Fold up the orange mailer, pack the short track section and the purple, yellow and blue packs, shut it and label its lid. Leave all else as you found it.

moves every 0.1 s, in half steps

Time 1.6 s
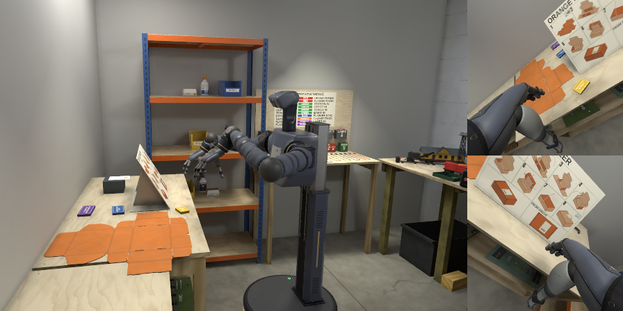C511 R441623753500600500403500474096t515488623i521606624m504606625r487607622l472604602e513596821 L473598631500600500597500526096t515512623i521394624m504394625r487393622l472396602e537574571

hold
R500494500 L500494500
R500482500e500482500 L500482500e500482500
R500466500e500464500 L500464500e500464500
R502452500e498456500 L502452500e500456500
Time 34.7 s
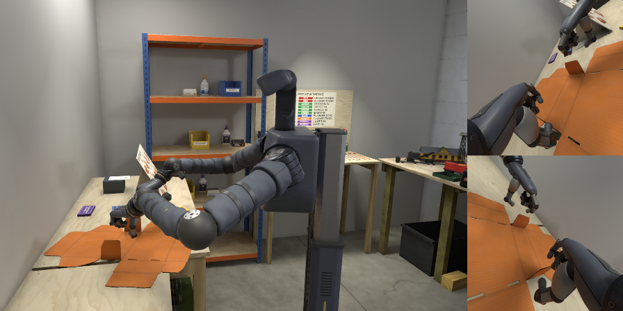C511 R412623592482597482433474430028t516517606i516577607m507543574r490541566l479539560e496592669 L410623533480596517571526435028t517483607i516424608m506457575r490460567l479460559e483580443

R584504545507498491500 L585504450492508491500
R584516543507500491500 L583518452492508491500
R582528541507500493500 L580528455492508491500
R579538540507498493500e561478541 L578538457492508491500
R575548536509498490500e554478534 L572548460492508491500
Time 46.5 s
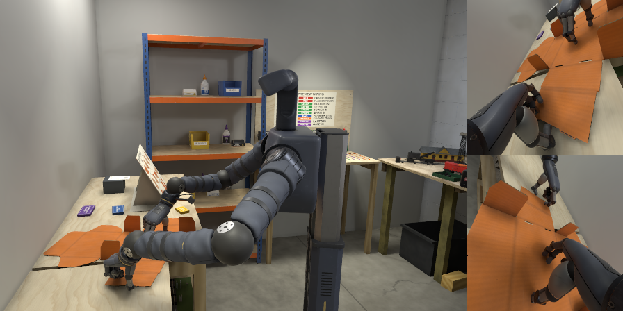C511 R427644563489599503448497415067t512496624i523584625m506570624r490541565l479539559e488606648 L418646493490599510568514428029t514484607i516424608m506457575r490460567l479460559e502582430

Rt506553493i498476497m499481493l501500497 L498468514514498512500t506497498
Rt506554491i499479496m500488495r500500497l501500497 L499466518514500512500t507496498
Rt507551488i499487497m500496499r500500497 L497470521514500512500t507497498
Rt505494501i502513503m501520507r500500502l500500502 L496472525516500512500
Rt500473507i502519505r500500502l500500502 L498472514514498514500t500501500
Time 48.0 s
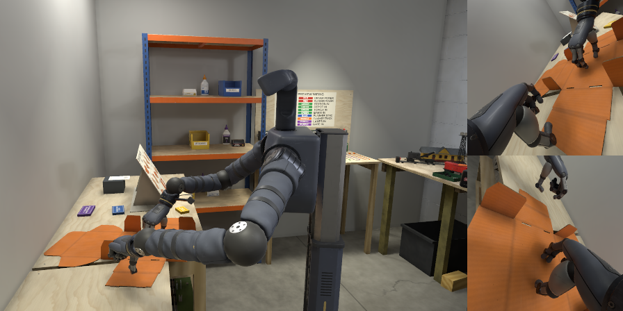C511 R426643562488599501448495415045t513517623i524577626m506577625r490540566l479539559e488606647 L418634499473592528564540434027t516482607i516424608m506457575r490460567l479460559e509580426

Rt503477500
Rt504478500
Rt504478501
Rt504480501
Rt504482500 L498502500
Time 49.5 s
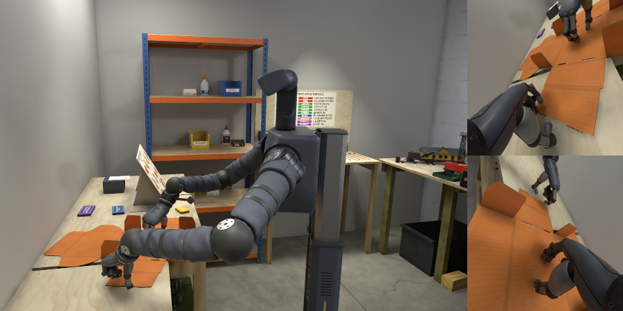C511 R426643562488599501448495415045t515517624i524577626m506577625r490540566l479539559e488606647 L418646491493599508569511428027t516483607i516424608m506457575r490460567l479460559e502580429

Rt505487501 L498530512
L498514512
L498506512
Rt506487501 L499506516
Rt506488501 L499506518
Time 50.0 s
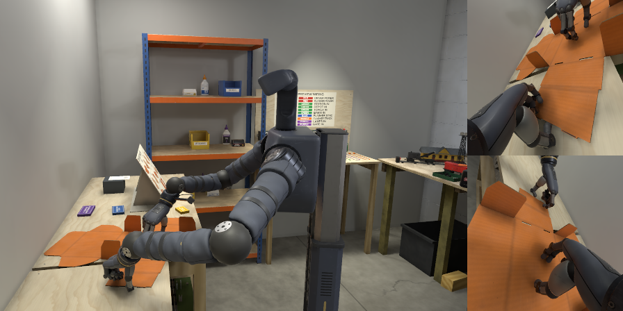C511 R426643562488599502448495415045t515517624i524577626m506577625r490540566l479539559e488606647 L418648493492599507569510428028t514483607i516424608m506457575r490460567l479460559e501582431

L499506516
hold
Rt506489502 Lt504499500
hold
Lt505499499
Rt507489501 L498498512504500501500
L498488512507500505500t506499499
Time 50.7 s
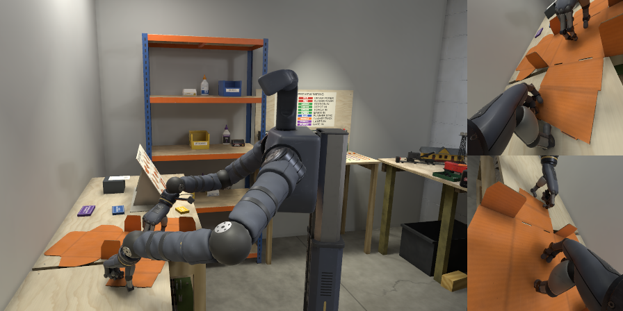C511 R426643562488599502448495415047t515515625i524577626m506577625r490540566l479539559e488606648 L418648494492599508569511428028t514483607i516424608m506457575r490460567l479460559e501582431

Rt506492500 L498476512510500509500t506498499
L500470510512500510500
Rt506496501 L500466514516500512500t505498499
Rt506497501 L501466518516498514500
Rt506498501 L502468522516498514500
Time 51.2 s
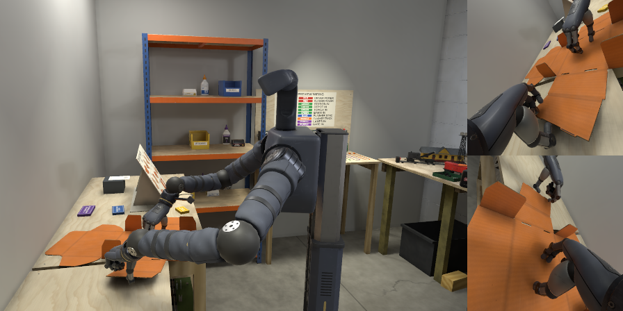C511 R426643562489599502448496415049t515513625i524577626m506577625r490540566l479539559e488606648 L418640495482597519567526430027t516482606i516424608m506457575r490460567l479460559e506580428

Rt506498501 L500472524514500512500t505499499
Rt506499501 L500480524512500510500
R503534508t506500501 L500486522511500508500
L499494518509500505500
Rt506500500 Lt504501500
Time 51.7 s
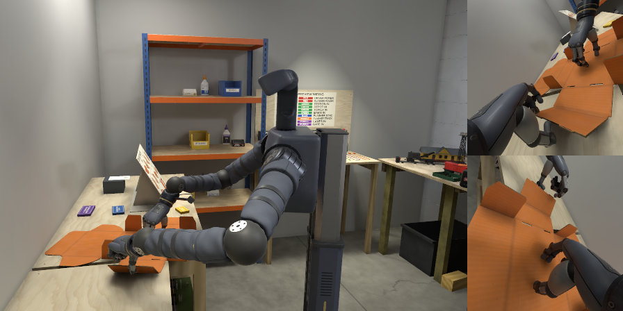C511 R426643563489599502448496415048t515514625i524577626m506577625r490540566l479539559e488606648 L418633499473592528564539433026t517481606i516424608m506457575r490460567l479460559e509579426

Rt506501500 Lt504502500
hold
Rt506502501 Lt504502500
L499516492t503502500
Rt506503501 L497526468t503503501
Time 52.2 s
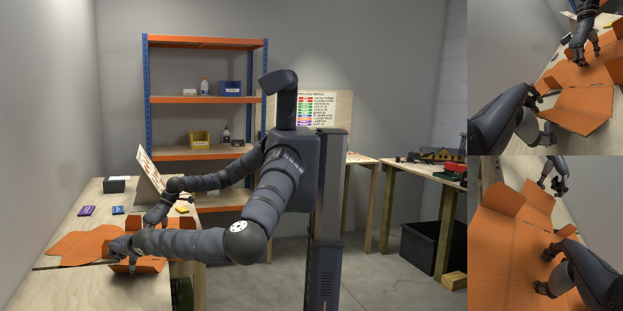C511 R427643563489599502448496415047t515515624i524577626m506577625r490540566l479539559e488606648 L418634498473592528563539433026t518482606i516424608m506457575r490460567l479460559e509580426

L496532464495500495500
Rt505503501 L494532477488500490500t498501500
L492532487486498486500t497499500
Rt505504500 L492532489486498486500t497499500
Rt505504500 L495532497490500489500
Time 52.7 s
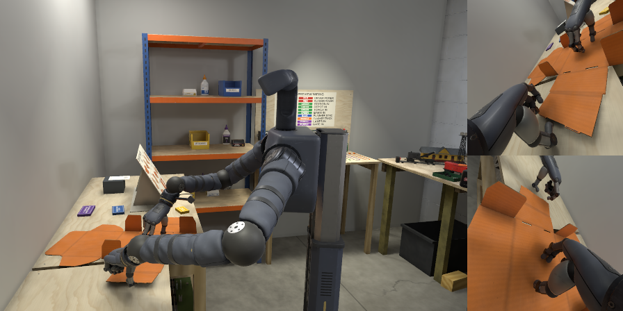C511 R427643563489599502448496415046t515516625i524577626m506577625r490540566l479539559e488606648 L418642492481596520567527431028t517483607i516424608m506457575r490460567l479460559e508581427

L496534503t499500500e487504506
L496526513e489504506
Rt505504501 L496512525
Rt505505501 L497500531
L496490527
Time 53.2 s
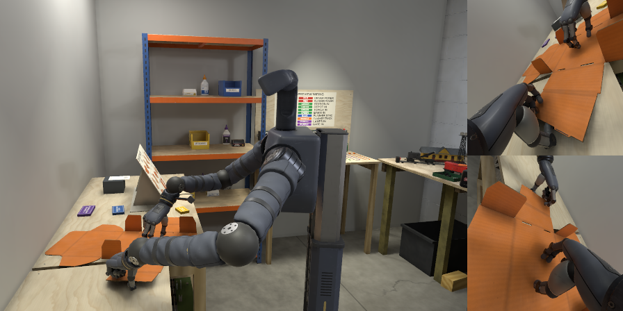C511 R427643563489599502448496415046t515516625i524577626m506577625r490540566l479539559e488606648 L419646496483597518567525430028t516483607i516424608m506457575r490460567l479460559e505582429

L497478517
Rt505505500 L495464507
L495450507
Rt505506500 L496444515
L496442523507500507500
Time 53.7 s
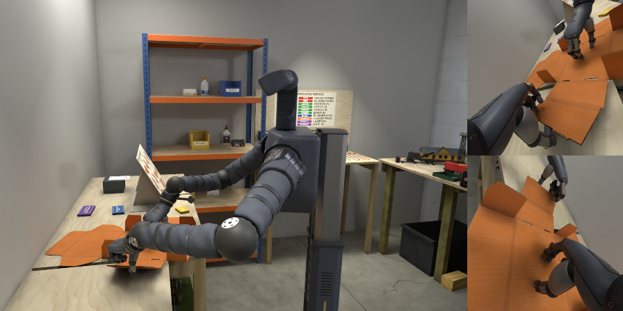C511 R427643563489599503448496415046t515516625i524577626m506577625r490540566l479539559e488606648 L419635500483597518567525430028t516483607i516424608m506457575r490460567l479460559e504578428

L498444527517500517500
L500444535517500515500t500499499
Rt505506500 L498442549
Rt505507500 L497446565
L496452576
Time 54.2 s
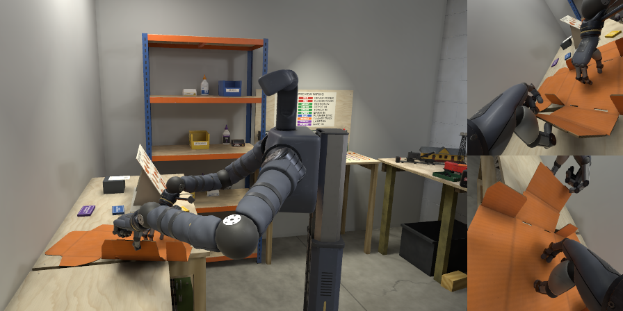C511 R427643563489599503448496415046t515516625i524577626m506577625r490540566l479539559e488606648 L419619512474593527564537433027t516482606i516424608m506457575r490460567l479460559e503577428

L495462582
L496474586
L496486584e450524541
L497496580e454524542
L497504567t500501500
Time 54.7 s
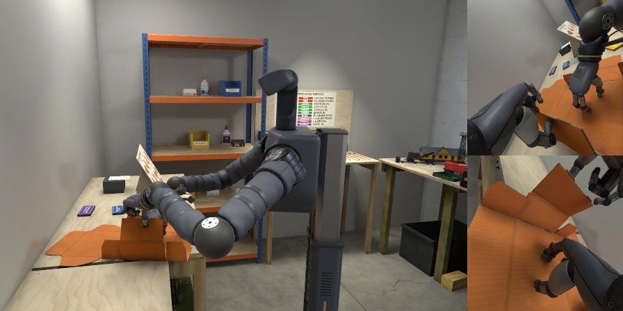C511 R427643563489599503448496415045t515517624i524577626m506577625r490540566l479539559e488606648 L419611534474593527564537433027t516482606i516424608m506457575r490460567l479460559e490583438

Rt505507499 L496510551
L495510531
hold
Rt505507500
hold
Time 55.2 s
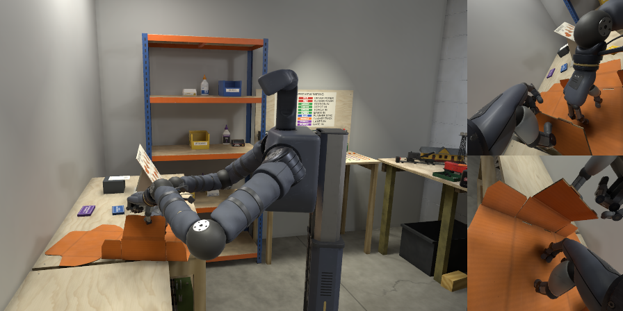C511 R427643563489599503448496415045t515517624i524577626m506577625r490540566l479539559e488606648 L420612542474593527564537433028t516483606i516424608m506457575r490460567l479460559e486587443

Rt505508501
hold
hold
L493506497
L491506495
hold
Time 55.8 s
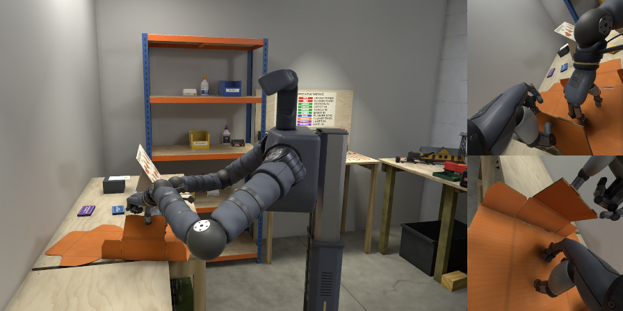C511 R427643563489599503448496415045t515517625i524577626m506577625r490540566l479539559e488606648 L419612541474593527564537433028t516483606i516424608m506457575r490460567l479460559e486587443

L494504499t501501500
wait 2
L505486483
L518460461t500499500i500502500
Rt504508499 L540470457493516497500t501490500i501505500
L562506468483536495500i501505500
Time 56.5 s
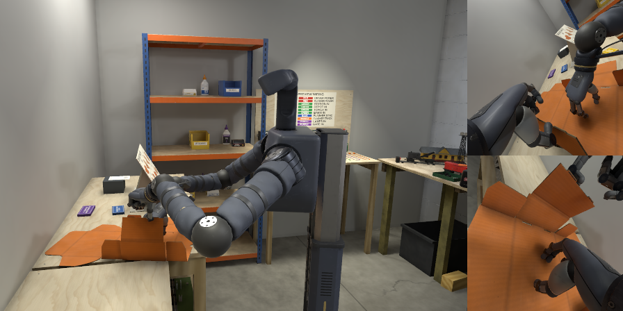C511 R427643563489599503448496415045t515517625i524577626m506577625r490540566l479539559e488606648 L425607535476593526561536429024t516480606i516425608m506457575r490460567l479460559e491581437

L571530476476548492500t501497500i501505500
L574538480474550490500i500505500
L572544482476552490500t501504501i500505500
Rt503508500 L570550482476552492500t501500501
L563556488474550492500t501497500
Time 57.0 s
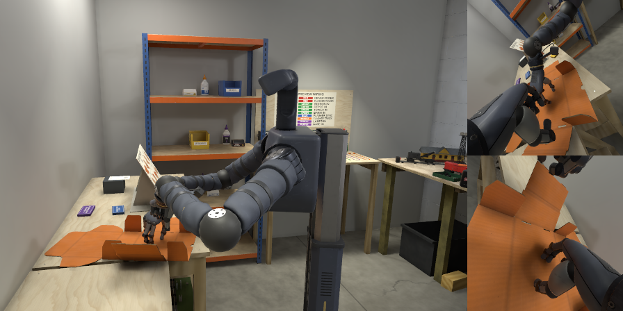C511 R427643563489599502448496415044t516517624i524577626m506577625r490540566l479539559e488606648 L447616529491599511523513404016t517476607i517433608m506457575r490460567l479460559e495576432

L556564495474550490500t500497499i500504499m500500499r500500499
L534550498483536493500t500499500i500500499m499500500
L508522501i500499500m499500500
L498506498498502498500t500499500m500500501
hold
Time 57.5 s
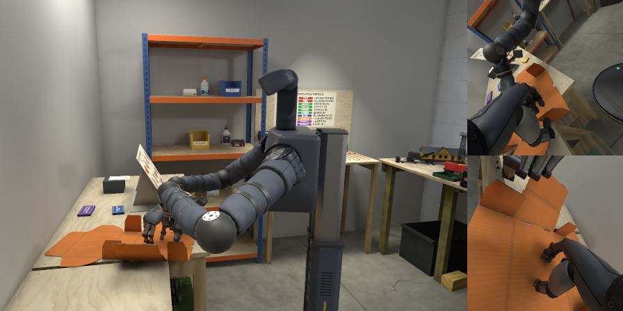C511 R427643563489599502448496415045t516517624i524577626m506577625r490540566l479539559e488606648 L456625528496600500498500400014t517474606i517433608m506457574r490460566l479460559e492578435

L494504499i500502500
Rt503508500 L494516503t500499500m500500499
Rt502508501 L497536505t501492498i501508497m500500498r500500499l500500499
L497546505t500496500i500503500m500500499r500500501l500501501
L497546505t501492497i501508497m500500499r500500499l500500499
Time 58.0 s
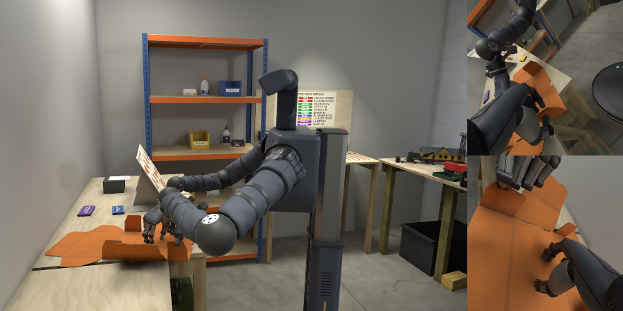C511 R427643563489599502448496415044t515517625i524577626m506577625r490540566l479539559e488606648 L456631528496600500498500400005t518468605i518439606m506457573r490460565l479461559e492580435

L497534505t500504501i500499501l501500500
Lt501500500i500503499m500500501r500500499
Rt503508499 Lt500503502i500497502r500500501l500500501
Lt500501501i500500501
Lt499496501i500503502
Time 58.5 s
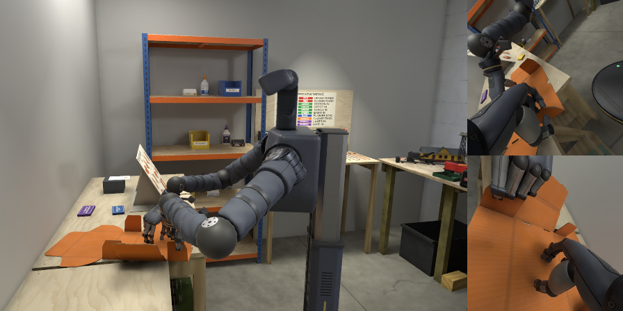C511 R427643563489599502448496415044t515517625i524577626m506577625r490540566l479539559e488606648 L456635529496600500498500400006t518469606i518439607m506457573r490460566l479461559e493582436

Rt502508499
Li501505500
Lt500497500
Lt500498500i500500499
Lt500498500
Lt500498500
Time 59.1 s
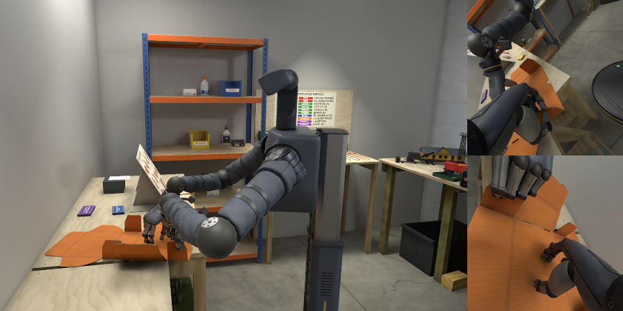C511 R427643563489599502448496415044t515517624i524577626m506577625r490540566l479539559e488606648 L456635529496600500498500400000t517463607i519443608m506457573r490460566l478461559e493582436

Lt500497500
Rt502507500 Lt500496499
Lt500496499
Lt500500499i500501500
Lt501494496i501507497m500500499r500500498l501500499
L482496503t502486490i503515491m500500497r500500497l501500497
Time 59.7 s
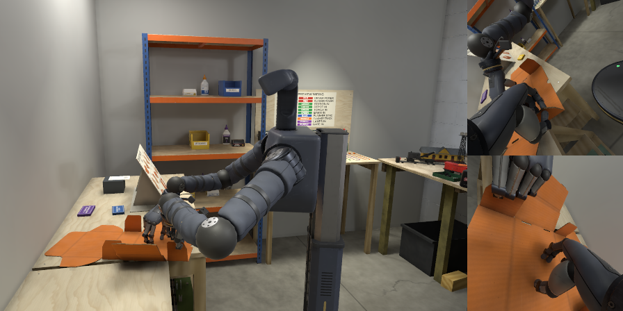C511 R427643563489599502448496415045t515517624i524577626m506577625r490540566l479539559e488606648 L456635529496600500498500400000t517459606i519444607m506457573r490460566l479461559e493582436

L467486507t504479484i505520485e480492511
L453480508500500502500m500500497r500500497
Rt503507500 L448482502t504478484i505520485m500500497r500500497l500500498
L445482501501500504500i505520485m500500497l500500498
Rt504502501 L448484502i505520484m500500497r500500497l500499498
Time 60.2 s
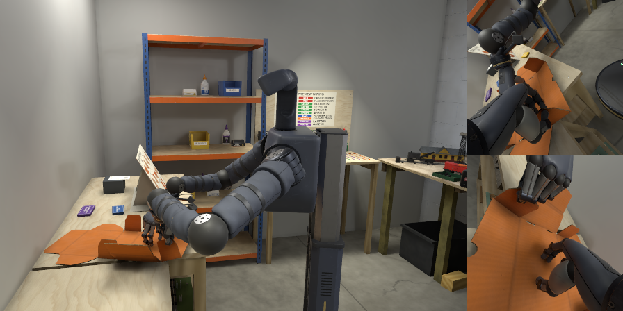C511 R426643563489599502448496415039t513523623i524577626m506577625r490540566l479539559e488606648 L446631529495600500498500400000t517459606i519445608m506457568r490460561l479461555e487581440

Rt505499501 L448492504501498504500i505521483m500500497r500500497l501499498
Rt506498501 L446502505501498504500
Rt506496502i500499500 L446514503501500504500i505521482m500500497r500499497l500499498
Rt507494502 L448526502501500504500
R501532504t507493502 L452538502499498504500t505479486i505522481m500499498l500499498
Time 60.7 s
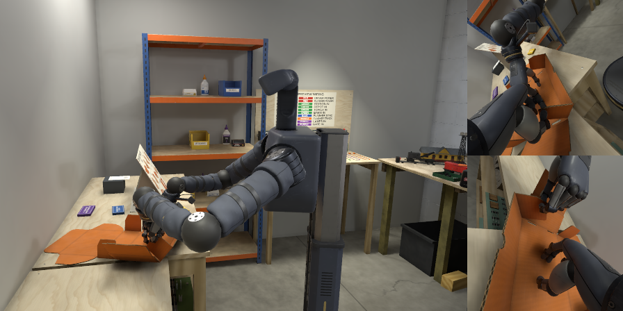C511 R427643563488599502448495415037t513525623i524576626m506577625r490540566l479539559e489606648 L433631530491600501497501400000t516458604i519444609m507457564r490459557l479459552e482582445

R501532504t508491502 L458546501
Rt508490502 L473542498498498500500r499499499l500499499
Rt509489502 L489530498
Rt508488501
Rt508487501 Lm500499499r500498499
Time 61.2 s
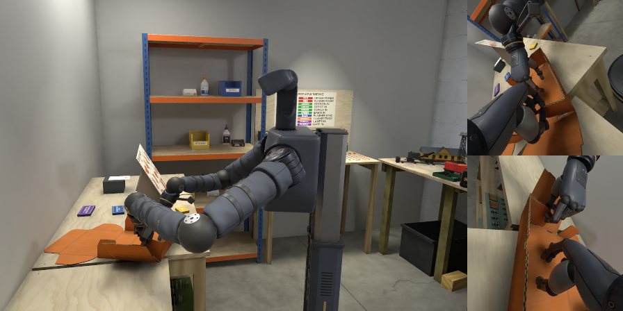C511 R426643563488599502448495415038t514523624i524576626m506577625r490540566l479539559e488606648 L427635530490599501498501400000t514458604i519444608m506456563r490459556l478458551e481584448

Rt509486501 L496498501500500500500
Rt509486502
Rt509486502
Rt510485502
hold
Rt511484502 L496498503500500500500
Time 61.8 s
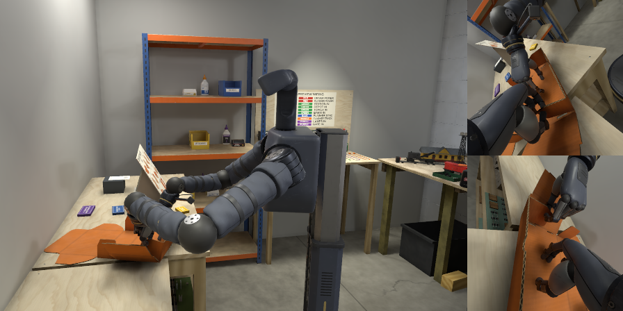C511 R426643563488599501448495415040t514521623i524576626m506577625r490540566l479539559e488606648 L427634530490599502498501400000t514458605i519445608m506455562r490457556l478458551e481584447

hold
Rt511484501
Rt511483501 Lt509479486
L494504503t508481488i504520484
Rt511482501 Lt504491495i502510493
Lt499500500i500499500
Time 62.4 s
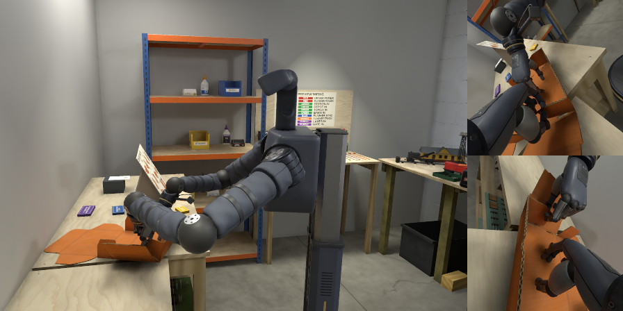C511 R426643563488599501448495415041t515521624i524576626m506577625r490540566l479539559e488606648 L427634530490599502498502400000t516458605i521445608m506455562r490457556l478458551e481584447

Rt511481501 Lt498502500i499498500
Lt498503500i498496501
Rt511480500 Lt499505500i499496500
Lt501510502i499491500m500501504r500501502l500501501
Rt511480500 Lt502511501i498491499m500501506r500502506l501502505
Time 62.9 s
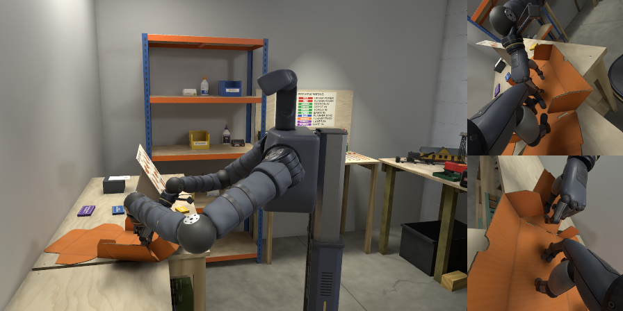C511 R426643562488599501448495415042t515519623i524576626m506577625r490540566l479539559e488606648 L427634530490599502498502400004t514466606i519438608m506456564r490458557l478458552e481584447

Li499494499r500501505l500502503
Rt511481501 Lt502505500m500500506r500501503l501502505
Lm500500506r500502504l500500503
L500480502498500498500
L502454502m500500503l500500502
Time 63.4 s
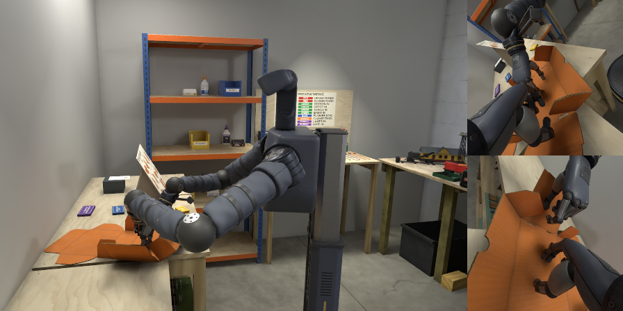C511 R426643562488599501448495415044t517517624i524576626m506577625r490540566l479539559e488606648 L427631530490600501498501400013t517473607i518434608m506456573r490461564l478460557e480584447

Rt509483500 L472450501497498509500r500500502
L431466499499498518500i499500500
L407482499500500522500l500500501
Rt508485501 L399492500500500522500r500499501
L401502500500500524500
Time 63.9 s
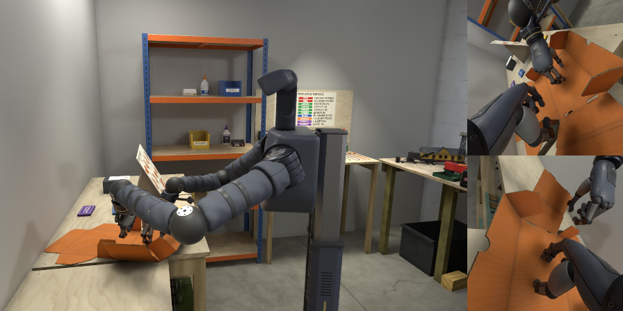C511 R426643563488599502448495415045t517516624i524576626m506577625r490540566l479539559e488606648 L406624530473596500499500400013t517473607i517434608m506456574r490460566l478460559e475581453

Rt507486501 L403514500500500524500l501501501e479504534
Rt507487501 L431514499501500518500
Rt507487501 L469508499
Rt506487501
Rt506488501
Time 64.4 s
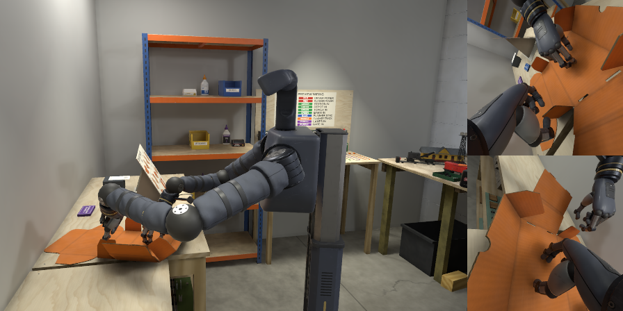C511 R426643562488599502448495415045t517517624i524576626m506577625r490540566l479539559e488606648 L395626529463593501498500400013t517473607i517434608m506456574r490460566l479461560e471582458

hold
Rt506488501
L498502502
Rt505489502 L500500502
hold
hold
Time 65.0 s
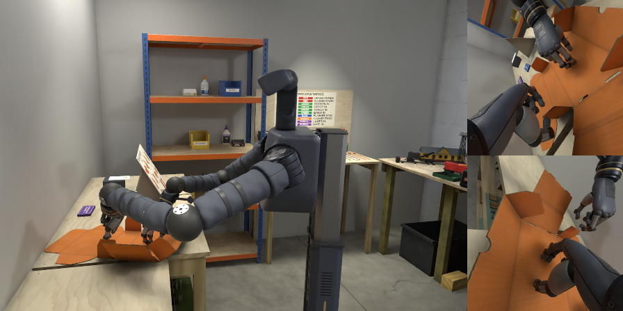C511 R426643562489599502448495415044t516517625i524576626m506577625r490540566l479539559e488606648 L395625529463593501499500400013t517473607i517434608m506456574r490460566l479461560e472582458

Rt504489501 L496502503
hold
L490508504t500497500i500502500
Rt504489500 L475524506t501492497i501507497m500500499r500500499l500500499
Rt503489500 L461540510t501496500i501504500m500500501r499500500
L457546511t501492497i501507497m500500499r500500499
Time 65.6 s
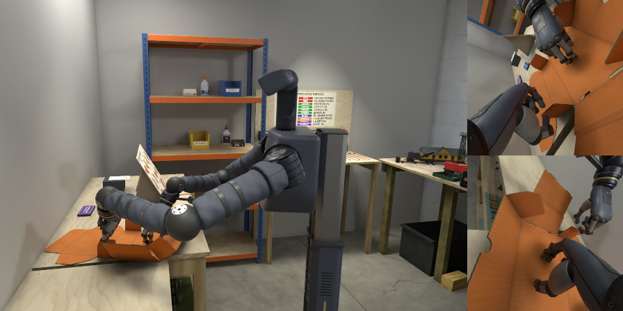C511 R426643562489599502448495415044t515517624i524576626m506577625r490540566l479539559e488606647 L391630530463593501498500400005t517467605i518438606m507456573r490460565l479461559e470584462

L461540510t500504501i500499502
Rt503490501 L479524506t500500499i500503499m499500500
Lt500504502i500497502m500500501r500500501l500500501
Lt500501501i500498501
Lt500497501i500503501m500500501
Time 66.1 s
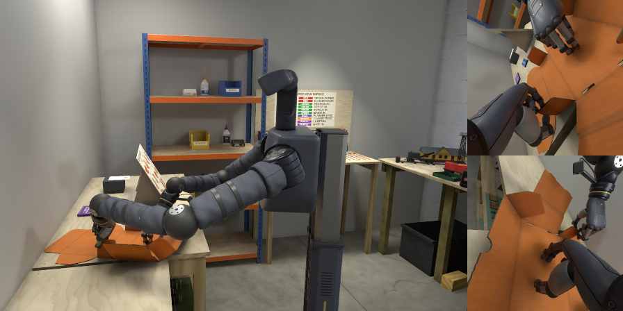C511 R426643562489599502448495415044t515517624i524576626m506577625r490540566l479539559e488606647 L386635531463593501498500400006t518469606i518438607m506456574r490460566l479461560e468585468

Lt500496500
Lt500495500i500505500
Rt503491501 Li501505500
Lt500498500i501505500
Li501505500
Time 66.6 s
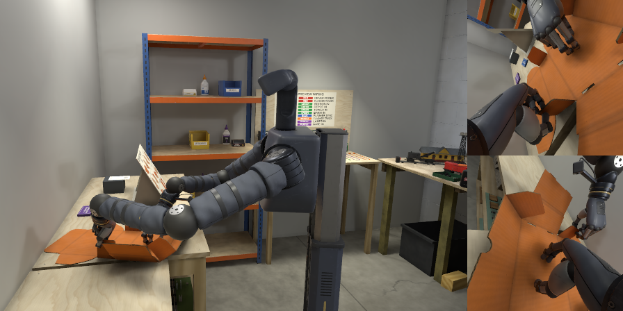C511 R426643562489599502448495415044t515517624i524576626m506577625r490540566l479539559e488606648 L386635531463593501499500400000t518463606i519445608m506456574r490460566l479461560e468586467

Lt500498500i500504500
Lt500501500i500501500
Lt501491495i502509494m500500498r500500498l500499498
Lt503483488i504516487m500500497r500500497l501500497
L501500504498502500500t503478484i505520483m500500497
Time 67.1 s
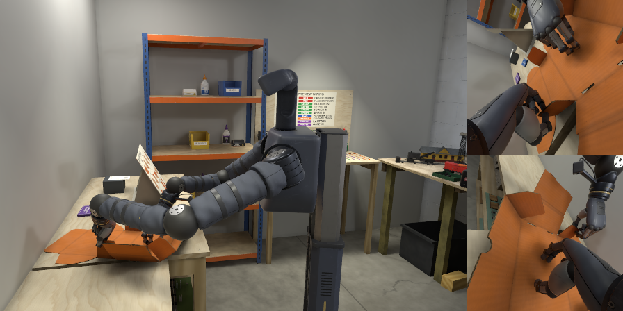C511 R426643562489599502448495415044t515517624i524576626m506577625r490540566l479539559e488606648 L386635532463593501498500400000t518462606i519448608m506456573r490460565l479461558e468586468

L515488506499510504500m500500497r500500497l501499497
L531480505499516506500t503478485i505521483m500500497r500500497l501500497
Rt503492501 L540480499501510504500m500500497
L544484499501504504500m500500497r500500497l500500498
L546490498501500504500i505521481m500500497l500500498e525494455
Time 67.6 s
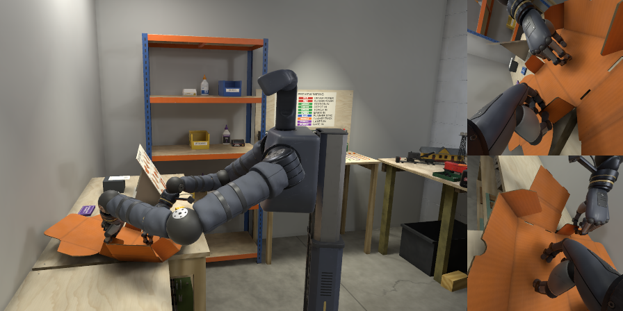C511 R427643562489599502448496415045t518516624i524576626m506577625r490540566l479539559e488606647 L395631532459591503490499400000t518461606i519448609m506456568r490460560l479461554e472586460

Rt499493501 L549494500501500504500
Rt498494501 L549504502m500500497r500499498l500499498
Rt497495501 L549514502500502502500
Rt496495501 L549524500500502502500
L547536500500502500500i506522480m500499498r499499499l500499499
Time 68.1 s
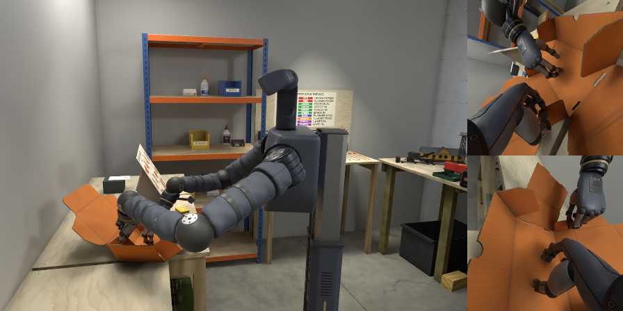C511 R427643562489599502448496415045t518517624i524576626m506577625r490540566l479539559e488606647 L407630531454589504491500400000t516461605i519447609m506456564r491459558l479459552e479585450

Rt496495501 L540546499500502500500
Rt496495501 L530552499t505480488r499499499l500499499
Rt496495501 L514550498498500498500
L498544498
L489538498t503480488r500498499
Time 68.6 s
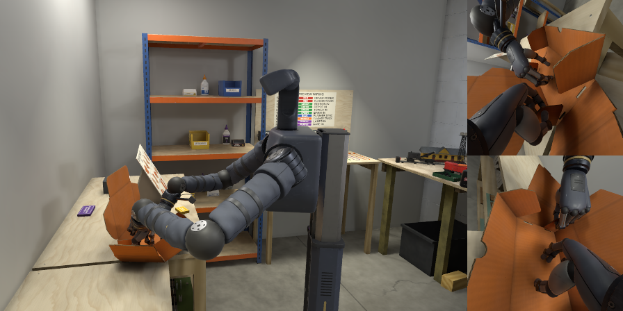C511 R428643562489599502448495415043t515518624i524576626m506577625r490540566l479539559e488606647 L416636531452587505491501400000t519461603i519447609m506455563r490458557l478458551e484588446

Rt497494501 L486532498497502496500
Li505522482
Rt497493501 L483524497
R491524510
R492490511
